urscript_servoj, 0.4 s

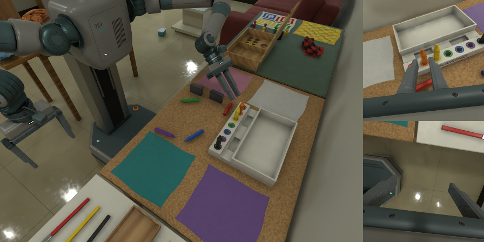R joints 21 118 -28 133 -74 69 -152, 330 -504 140, 0 0 -100, 0 -100 0, 128. L joints 96 37 -106 117 -144 62 -95, 717 110 112, 75 -19 -64, -25 -97 0, 27. Torso joints 573. Base. Camera 891 -577 711, -36 55 -76, 83 55 0
servoj([0.3583, 2.0525, -0.4928, 2.3196, -1.2868, 1.2046, -2.6488]) # right
rq_move(0) # right
servoj([1.6775, 0.6525, -1.8564, 2.0451, -2.5068, 1.0885, -1.6653]) # left
rq_move(202) # left
set_torso([0.573])
set_base([0.000, 0.000, 0.0000])

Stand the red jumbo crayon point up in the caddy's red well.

servoj([1.6950, 0.6654, -1.8516, 2.0747, -2.4863, 1.1058, -1.6668]) # left
set_base([0.000, 0.000, -0.0006])
